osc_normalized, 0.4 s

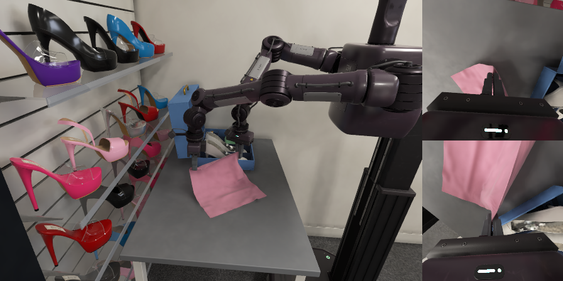R 468 -75 120, -3 -7 -100, 91 -41 0, 2. L 640 65 120, 0 0 -100, 15 -99 0, 2. Base. Camera 436 890 629, 15 -90 -42, -98 -18 2

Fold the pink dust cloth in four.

[-0.026, 0.033, -0.007, 0.014, -0.014, -0.001, 1.00, -0.029, 0.036, -0.015, 0.000, 0.000, 0.000, 0.99, 0.000, 0.000, 0.000]
